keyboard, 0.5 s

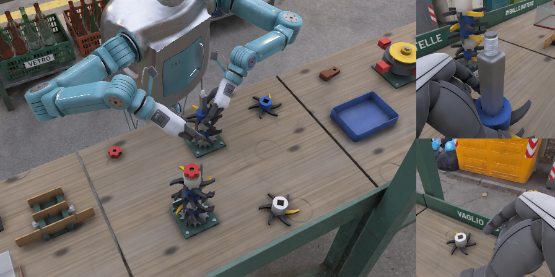R -48 940 802, 51 76 39, 61 0 -79, 38, tips 15 10 125, 15 83 125, 6 43 74. L -15 1122 1027, -61 79 -2, -2 0 100, 38, tips 16 -10 124, 15 -83 125, 6 -43 71. Base. Camera 1274, 0 77 63, 100 0 0

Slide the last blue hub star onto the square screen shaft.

L> d21 r13 z6 thumb -1 3 0 index 0 -4 0 middle 0 -1 1
